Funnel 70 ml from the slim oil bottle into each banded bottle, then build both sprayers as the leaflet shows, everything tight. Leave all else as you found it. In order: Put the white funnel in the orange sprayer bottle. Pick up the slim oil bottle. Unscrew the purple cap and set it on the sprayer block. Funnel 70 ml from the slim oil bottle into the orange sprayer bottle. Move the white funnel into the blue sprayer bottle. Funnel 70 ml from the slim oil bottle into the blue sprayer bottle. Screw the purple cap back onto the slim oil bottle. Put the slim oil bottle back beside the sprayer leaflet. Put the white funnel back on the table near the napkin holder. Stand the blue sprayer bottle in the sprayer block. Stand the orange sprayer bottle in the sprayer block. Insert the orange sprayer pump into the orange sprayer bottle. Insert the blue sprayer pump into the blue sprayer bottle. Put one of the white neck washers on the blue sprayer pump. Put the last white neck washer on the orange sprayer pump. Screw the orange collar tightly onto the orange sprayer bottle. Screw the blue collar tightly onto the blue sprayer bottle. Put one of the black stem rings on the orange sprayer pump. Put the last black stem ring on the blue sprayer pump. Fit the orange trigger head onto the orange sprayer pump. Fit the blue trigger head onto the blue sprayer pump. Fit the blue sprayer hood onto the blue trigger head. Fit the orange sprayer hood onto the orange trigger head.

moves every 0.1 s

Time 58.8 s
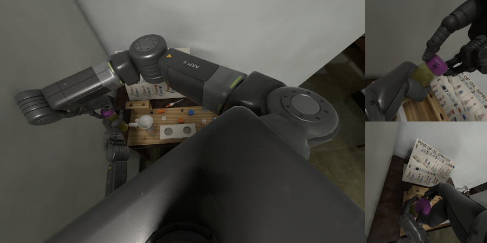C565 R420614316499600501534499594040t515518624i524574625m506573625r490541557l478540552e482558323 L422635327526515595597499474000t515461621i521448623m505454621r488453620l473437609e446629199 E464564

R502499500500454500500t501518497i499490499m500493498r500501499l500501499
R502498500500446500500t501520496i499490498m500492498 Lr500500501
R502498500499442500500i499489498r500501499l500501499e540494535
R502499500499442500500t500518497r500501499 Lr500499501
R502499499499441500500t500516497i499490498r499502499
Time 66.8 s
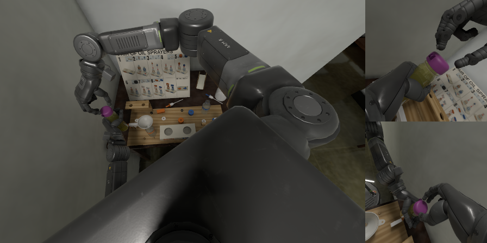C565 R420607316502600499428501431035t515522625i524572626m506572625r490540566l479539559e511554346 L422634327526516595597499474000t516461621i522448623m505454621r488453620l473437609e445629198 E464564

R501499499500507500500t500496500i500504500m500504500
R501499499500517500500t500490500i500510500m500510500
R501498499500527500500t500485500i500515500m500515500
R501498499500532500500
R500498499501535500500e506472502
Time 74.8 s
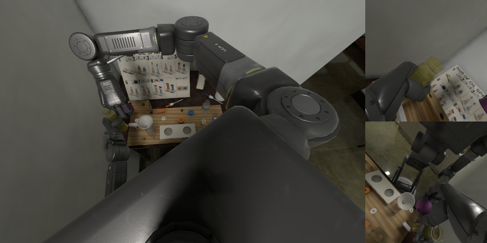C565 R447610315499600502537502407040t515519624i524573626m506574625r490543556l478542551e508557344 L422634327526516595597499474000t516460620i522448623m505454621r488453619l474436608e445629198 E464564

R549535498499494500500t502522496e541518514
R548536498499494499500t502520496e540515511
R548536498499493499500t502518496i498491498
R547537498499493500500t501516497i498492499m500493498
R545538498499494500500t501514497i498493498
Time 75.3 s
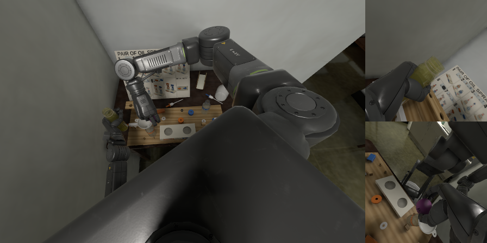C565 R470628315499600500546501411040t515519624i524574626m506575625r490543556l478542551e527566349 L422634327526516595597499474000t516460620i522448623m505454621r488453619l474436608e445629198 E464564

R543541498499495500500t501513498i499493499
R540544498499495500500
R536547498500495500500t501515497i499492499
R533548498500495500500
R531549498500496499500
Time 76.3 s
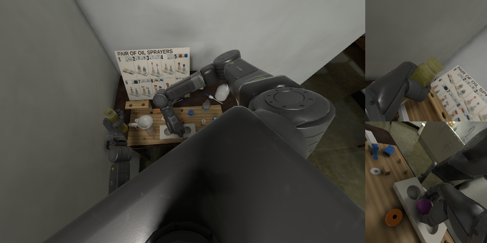C565 R495664314499600499556500417040t515519624i525573626m506574625r490543556l478542551e545583345 L423634325519522596598507479000t516460620i522448623m505454621r488453619l474436608e449630198 E464564

Rt500502500i500499500m500499500 L517496476487484524500e519499487
Rt500499500i500501500m500501500 L519496474486483526500e506499489
Rt500499500i500502500m500502500 L519496474486482527500e498499493
Rt500499500i500503500m500502500 L519500474486482528500e492500499
Rt500498500i500504500m500503500 L519507475486481528500e493500505
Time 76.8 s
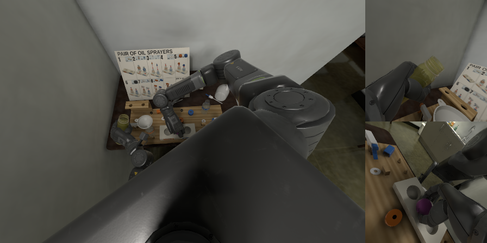C565 R494664314499600499556500417044t515517625i525575625m506577625r490543556l478542551e545583345 L431635312477543587588547501000t516460620i522448623m505454621r488453619l474436608e452629193 E464564

Rt500493500i500509500m500506500r500499502l500499501 L517513478486483527500e503501507
Rt500489500i499513500m500509500r500499504l500500503 L512510484485488524500
R500500500t500488500i499513500m500508500l500499504 L506504491485494520500
Rt500491499i499510499m501507500r500499506 L502498496485498517500
R500497500t500499499i499506499l501497504 L499496498486499515500
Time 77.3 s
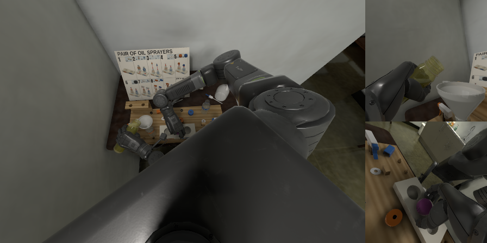C565 R494665314499600499556500417068t515504624i524590625m506586625r490541562l478541555e544583345 L434638306448548571566575497000t516460620i522448623m505454621r488453619l474436608e454630195 E464564

R499488500t500503500i500501500m501504500r500499505l501498503 L497494498486500514500
R499477500i500496500m500501500r500500502l501499503 L497494498488500512500
R499468500i500495501m500498500r500500502 L498495498492500507500t504474488i498517493m500504499r500500501l499499501
R500466499i500496500e505482507
R499467499m500498500l500500501
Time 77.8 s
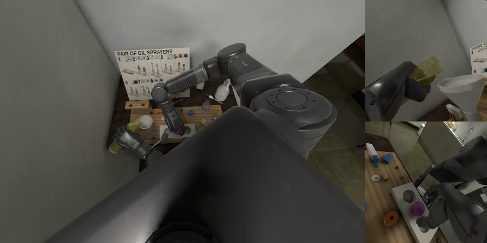C565 R494652314498600500556500417063t515508624i523586625m507586625r490540566l479539559e547578347 L433636305442550564555582486000t516460620i519448623m505455621r488453620l472435609e453629195 E464564

R499473501499503500500t500495500i500504500m500504500
R498481505495511499500t500490500i500510500m500510500 Lt503474488i501518493r500502499l500501500
R499488510492520499500t500488500i500512500m500511500
R499491512489526499500
R499491514488529500500
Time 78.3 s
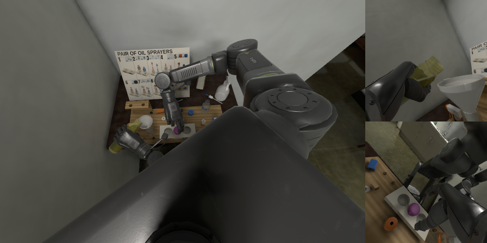C565 R494645317498599489531490406087t515495624i523598625m507597625r490540566l479539559e554574348 L433636305442550564555582486000t516460620i520447624m505455621r488453620l472436609e453629194 E464564

R499490514488530500500
R499490515488530500500e528497495
R499491514488530500500e528496494
R499491514488530500500
R500490513488530499500
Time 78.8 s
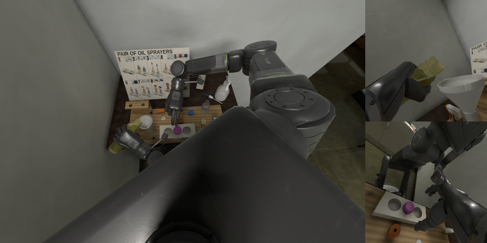C565 R493640324488595472481470406088t515495624i523598625m507598625r490540566l479539559e567573345 L433636305442550564555582486000t516460620i520447624m505455621r488453620l472436609e453629194 E464564

R500491513488530499500
R500491512489528500500
R500493510491523500500
R499495506495513500500
hold
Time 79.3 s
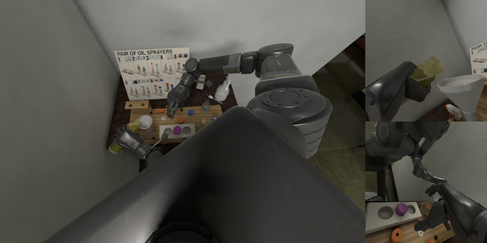C565 R493637329477591465450458425088t515495624i523598625m507598625r490540566l479539559e578573341 L433636305442550564555582486000t516460620i520447624m505455621r488453620l472436609e453629194 E464564

hold
R499500499
hold
hold
hold
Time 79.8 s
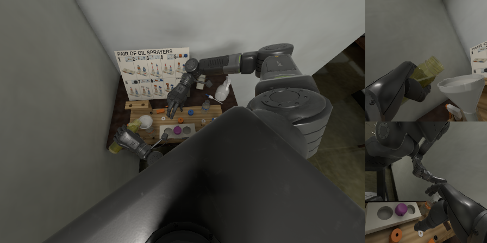C565 R493637328477591465450458425088t515495624i523598625m507598625r490540566l479539559e578573341 L433636305442550564555582486000t516460620i520447624m505455621r488453620l472436609e453629194 E464564

R498499498 L498499499
hold
hold
hold
hold
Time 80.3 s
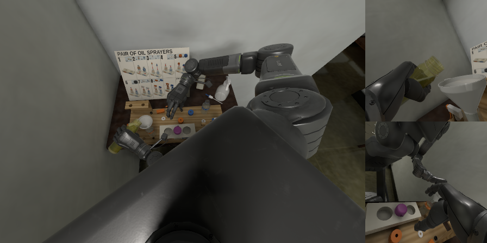C565 R493637328477591465450458424088t515495624i523598625m507598625r490540566l479539559e578573341 L432636305442550564555582486000t516460620i520447624m505455621r488453620l472436609e453629194 E464564

R499500500
hold
hold
hold
L499498500497501503500
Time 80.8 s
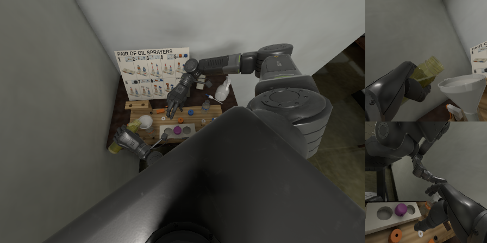C565 R493637328477591465450458424088t515495624i523598625m507598625r490540566l479539559e578573341 L432636305442550564555582486000t516460620i520447624m505455621r488453620l472436609e453629194 E464564

L498496501494501506500
L497495500492501508500i500519491m500503499l500502500
L498494499493500508500
L498495499494500506500
L499497499495500504500
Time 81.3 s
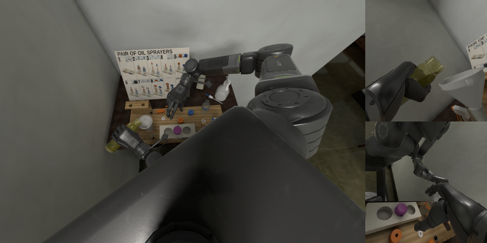C565 R493637328477591465450458424088t515495624i523598625m507598625r490540566l479539559e578573341 L432634305436549559545586477000t517460620i520449623m505456622r488453620l472437609e452629194 E464564

L499498499497500502500
hold
L499499500499500501500
hold
hold
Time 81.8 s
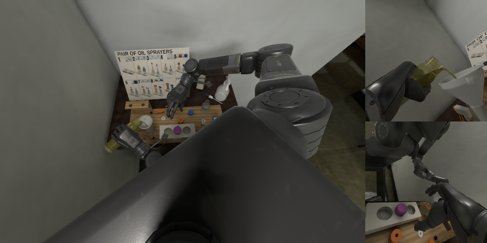C565 R493637328477591465450458424088t515495624i523598625m507598625r490540566l479539559e578573341 L432634305435549558543587475000t517460620i520449623m505456622r488453620l472437609e452629194 E464564

hold
L499499499499500500500
hold
hold
L500499499499500501500
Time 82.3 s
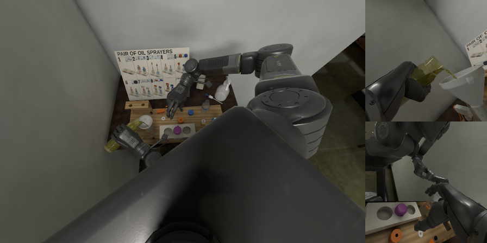C565 R493637328477591465450458424088t515495624i523598625m507598625r490540566l479539559e578573341 L431634305435549558543587474000t517460620i520449623m505456622r488453620l472437609e452629194 E464564

hold
hold
L499499500
hold
hold
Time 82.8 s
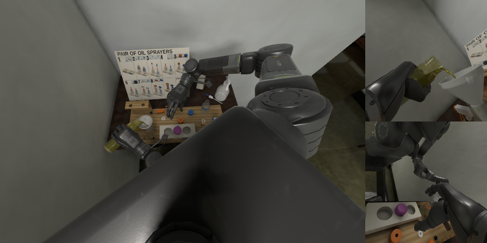C565 R493637328477591465450458424088t515495624i523598625m507598625r490540566l479539559e578573341 L432634305435549558542587473000t517460620i520449623m505456622r488453620l472437609e452629194 E464564

L499499499499500501500
L499498499
hold
hold
L499499500499500500500
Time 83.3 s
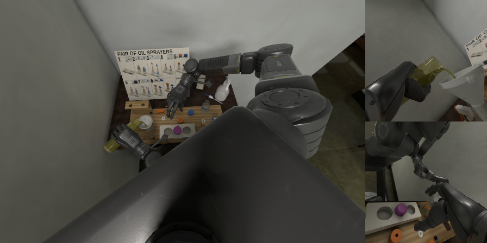C565 R493637328477591465450458424088t515495624i523598625m507598625r490540566l479539559e578573341 L431634305434549557541587473000t517460620i520449623m505456622r488453620l472437609e452629194 E464564

hold
hold
hold
L499499499499500501500
hold
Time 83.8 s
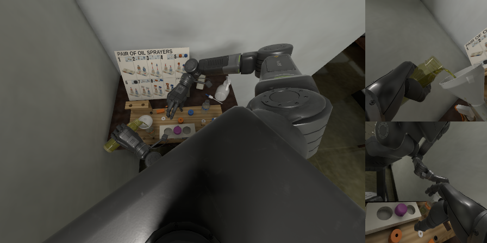C565 R493637328477591465450458424088t515495624i523598625m507598625r490540566l479539559e578573341 L431633305434549557540587472000t517460620i520449623m505456622r488453620l472437609e452629194 E464564

hold
hold
hold
hold
hold
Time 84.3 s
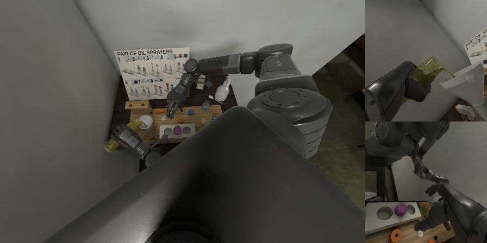C565 R493637328477591465450458424088t515495624i523598625m507598625r490540566l479539559e578573341 L431633304434549557540587472000t517460620i520449623m505456622r488453620l472437609e451629194 E464564

hold
hold
hold
L499498500499500501500
hold
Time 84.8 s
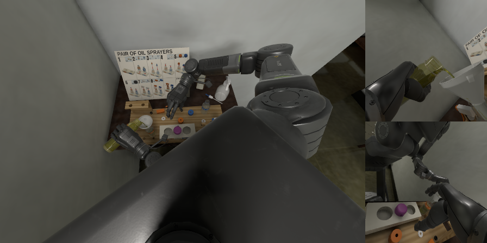C565 R493637328477591465450458424088t515495624i523598625m507598625r490540566l479539559e578573341 L431633305433549556539587471000t517460620i520449623m505456622r488453620l472437609e451629194 E464564

L499498500499500501500
hold
hold
L500499499499500500500
hold
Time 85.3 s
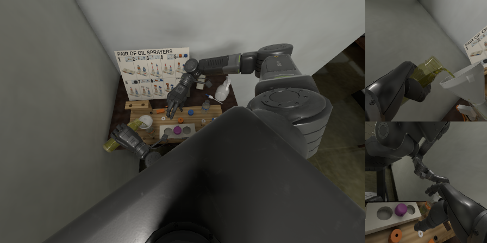C565 R493637328477591465450458424088t515495624i523598625m507598625r490540566l479539559e578573341 L431633304433549556538587470000t517460620i520449623m505456622r488453620l472437609e451629194 E464564

hold
hold
L499499500499500501500
hold
hold
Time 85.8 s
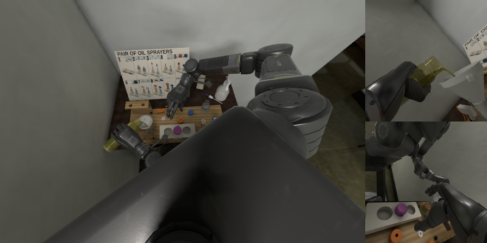C565 R493637328477591465450458424088t515495624i523598625m507598625r490540566l479539559e578573341 L431633305432548555538587469000t517460620i520449623m505456622r488453620l472437609e452629194 E464564

hold
hold
hold
L499499499499500500500
L499499499499500501500
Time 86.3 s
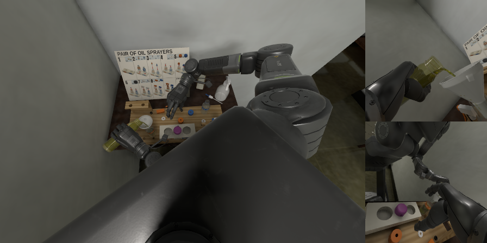C565 R493637328477591465450458424088t515495624i523598625m507598625r490540566l479539559e578573341 L431633304432549555537587469000t517460620i520449623m505456622r488453620l472437609e452629194 E464564

hold
hold
L499500500502500498500
L499502500505500495500
L500504500507500492500
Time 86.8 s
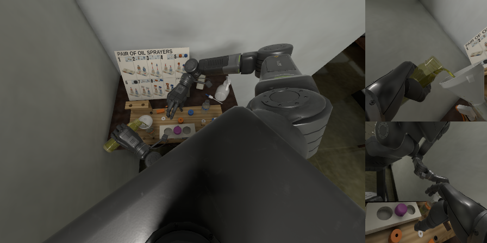C565 R493637328477591465450458424088t515495624i523598625m507598625r490540566l479539559e578573341 L431634305434548557540587473000t517460620i520449623m505456622r488453620l472437609e451629194 E464564

L500505500508500490500
L500505501508500491500
L500504501507500492500
L500502500505500495500
hold
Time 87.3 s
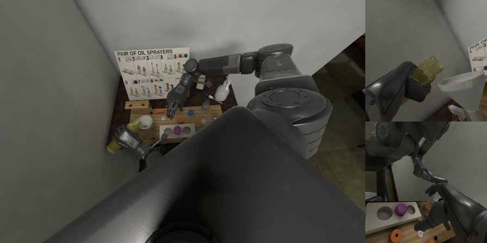C565 R493637328477591465450458424088t515495624i523598625m507598625r490540566l479539559e578573341 L432636305440549563551584482000t517460620i520449623m505456622r488453620l472437609e452629194 E464564

hold
hold
hold
hold
hold
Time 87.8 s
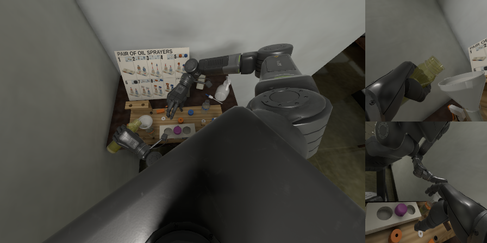C565 R493637328477591465450458424088t515495624i523598625m507598625r490540566l479539559e578573341 L432636305440549563551584482000t517460620i520449623m505456622r488453620l472437609e452629194 E464564

hold
hold
hold
hold
hold
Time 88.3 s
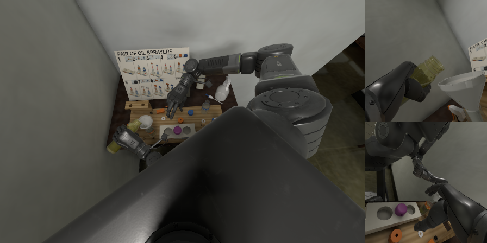C565 R493637328477591465450458424088t515495624i523598625m507598625r490540566l479539559e578573341 L432636305440549563551584482000t517460620i520449623m505456622r488453620l472437609e452629194 E464564

hold
hold
hold
hold
hold
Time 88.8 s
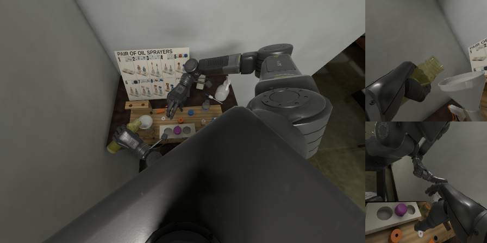C565 R493637328477591465450458424088t515495624i523598625m507598625r490540566l479539559e578573341 L432636305440549563551584482000t517460620i520449623m505456622r488453620l472437609e452629194 E464564

hold
hold
hold
hold
hold
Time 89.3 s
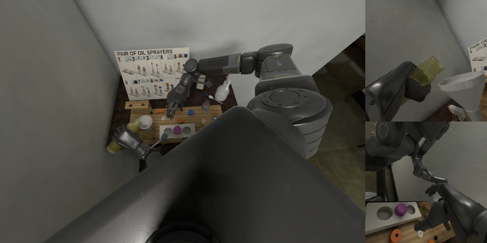C565 R493637328477591465450458424088t515495624i523598625m507598625r490540566l479539559e578573341 L432636305440549563551584482000t517460620i520449623m505456622r488453620l472437609e452629194 E464564

hold
hold
hold
hold
hold
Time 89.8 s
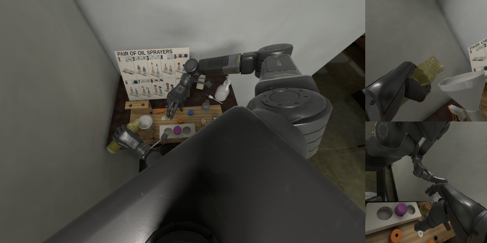C565 R493637328477591465450458424088t515495624i523598625m507598625r490540566l479539559e578573341 L432636305440549563551584482000t517460620i520449623m505456622r488453620l472437609e452629194 E464564

hold
hold
hold
L499498500497500503500
L499496499494500506500
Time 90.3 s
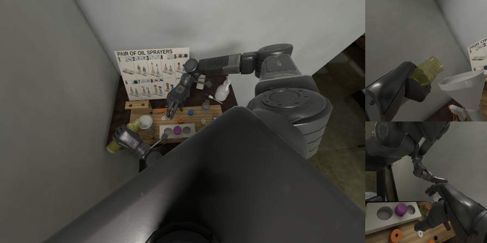C565 R493637328477591465450458424088t515495624i523598625m507598625r490540566l479539559e578573341 L432635305439549562549585481000t517460620i520449623m505456622r488453620l472437609e452629194 E464564

L498495499493500507500
L499495499493500507500
L499495499493500507500
L499495499493500507500
L499496499494500505500
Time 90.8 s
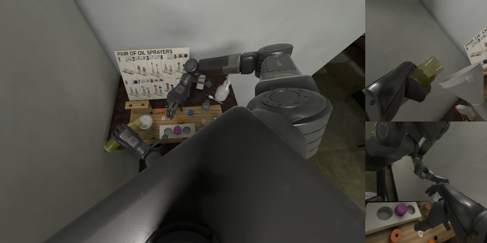C565 R493637328477591465450458424088t515495624i523598625m507598625r490540566l479539559e578573341 L431633305433548556538588470000t517460620i520449623m505456622r488453620l472437609e452629194 E464564

hold
L499498500499500501500
L499499500
L499501500502500498500
L499502500504500495500
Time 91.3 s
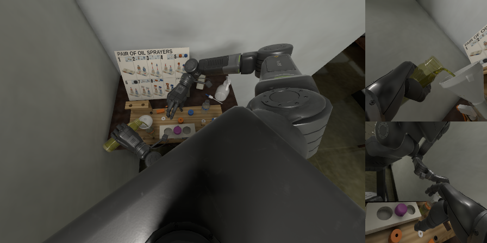C565 R493637328477591465450458424088t515495624i523598625m507598625r490540566l479539559e578573341 L431633305433548556538587470000t517460620i520449623m505456622r488453620l472437609e452629194 E464564

L500504500507500492500
L500505500509500491500
L500505500509500491500
L500504500507500492500
L500502500504500495500
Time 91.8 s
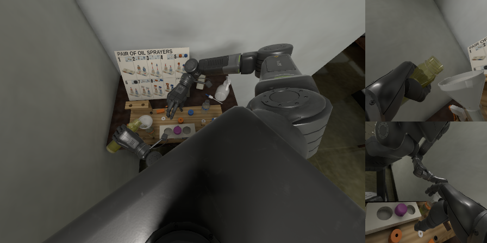C565 R493637328477591465450458424088t515495624i523598625m507598625r490540566l479539559e578573341 L432636305439549562550585482000t517460620i520449623m505456622r488453620l472437609e452629194 E464564

hold
hold
hold
hold
hold
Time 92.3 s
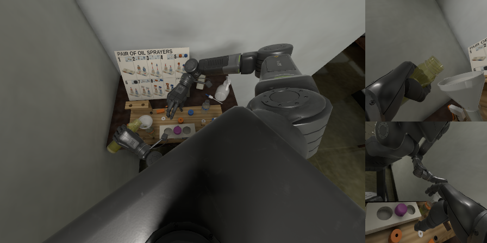C565 R493637328477591465450458424088t515495624i523598625m507598625r490540566l479539559e578573341 L432636305440549563551584482000t517460620i520449623m505456622r488453620l472437609e452629194 E464564

hold
hold
hold
hold
hold
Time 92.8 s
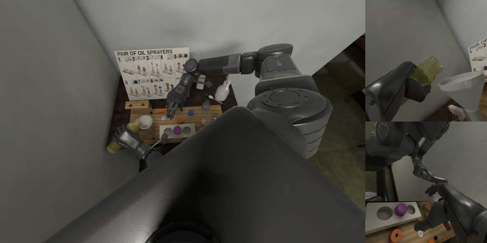C565 R493637328477591465450458424088t515495624i523598625m507598625r490540566l479539559e578573341 L432636305440549563551584482000t517460620i520449623m505456622r488453620l472437609e452629194 E464564

hold
hold
hold
hold
hold
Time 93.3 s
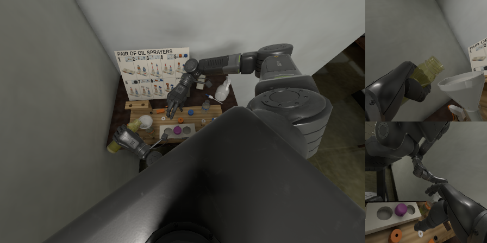C565 R493637328477591465450458424088t515495624i523598625m507598625r490540566l479539559e578573341 L432636305440549563551584482000t517460620i520449623m505456622r488453620l472437609e452629194 E464564

hold
hold
hold
hold
hold
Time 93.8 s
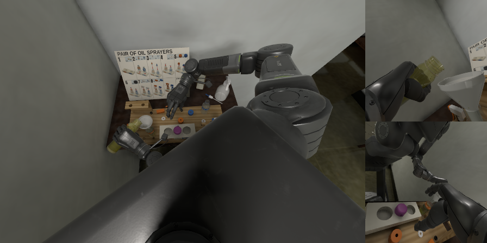C565 R493637328477591465450458424088t515495624i523598625m507598625r490540566l479539559e578573341 L432636305440549563551584482000t517460620i520449623m505456622r488453620l472437609e452629194 E464564

hold
hold
hold
hold
hold
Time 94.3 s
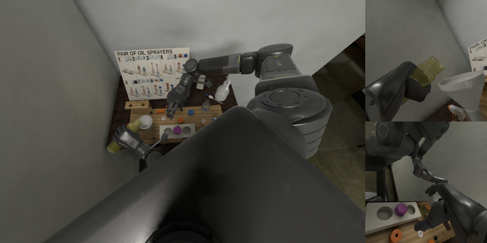C565 R493637328477591465450458424088t515495624i523598625m507598625r490540566l479539559e578573341 L432636305440549563551584482000t517460620i520449623m505456622r488453620l472437609e452629194 E464564

hold
hold
hold
hold
hold
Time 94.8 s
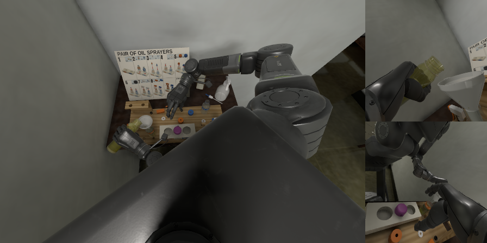C565 R493637328477591465450458424088t515495624i523598625m507598625r490540566l479539559e578573341 L432636305440549563551584482000t517460620i520449623m505456622r488453620l472437609e452629194 E464564

hold
hold
hold
hold
hold
